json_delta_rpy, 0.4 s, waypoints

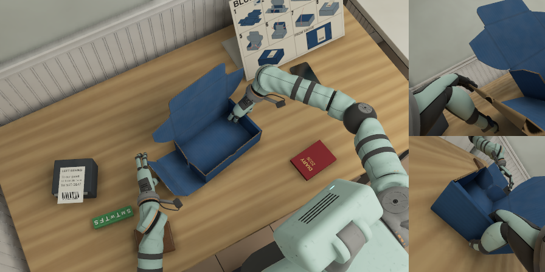R 601 -117 23, 9 -1 -100, -8 100 -2, 12, tips 9 30 104, 17 53 105, 4 57 104. L 569 225 63, 57 -35 -74, -80 -6 -59, 78, tips 14 6 104, 17 -84 105, 3 -85 105. Base. Camera 80 271 1323, 37 -18 -91, -47 -88 -2

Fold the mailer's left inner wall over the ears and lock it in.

{"right": {"position": {"x": 3.4, "y": 3.5, "z": -0.1}, "rotation": {"roll": -0.3, "pitch": 0.0, "yaw": 4.7}, "grip": 0.26, "thumb": {"thumb_x": 3.0, "thumb_y": -7.0, "thumb_z": 1.0}, "index": {"index_x": 1.0, "index_y": 3.0, "index_z": 0.0}, "middle": {"middle_x": 0.0, "middle_y": -0.8, "middle_z": 1.7}}, "left": {"position": {"x": -8.8, "y": 9.8, "z": -3.2}, "rotation": {"roll": -0.9, "pitch": 0.8, "yaw": 0.5}, "grip": 0.98, "thumb": {"thumb_x": -1.1, "thumb_y": 0.7, "thumb_z": -0.1}, "index": {"index_x": 1.0, "index_y": -1.0, "index_z": 0.0}, "middle": {"middle_x": 0.5, "middle_y": 0.1, "middle_z": 0.0}}, "base": {"forward": 0.0, "left": -0.1, "turn_left": 0.0}}
